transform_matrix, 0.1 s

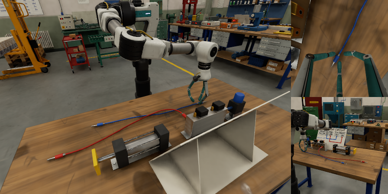R 415 201 26, 0 0 -100, -100 7 0, 33, tips 0 -23 200, 20 11 199, -20 12 200. Base. Camera 962 -310 496, -80 27 -53, 35 94 -4
matrix: -0.074 -0.997 -0.003 0.415 -0.997 0.074 0.004 0.201 -0.004 0.003 -1.000 0.026; gripper: 0.033; thumb: 0.000 -0.023 0.200; index: 0.020 0.011 0.199; middle: -0.020 0.012 0.200
base: 0.000 0.000 0.000

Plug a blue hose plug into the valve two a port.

matrix: -0.074 -0.997 -0.001 0.415 -0.997 0.074 0.005 0.202 -0.005 0.001 -1.000 0.013; index: 0.020 0.012 0.200; middle: -0.021 0.012 0.200
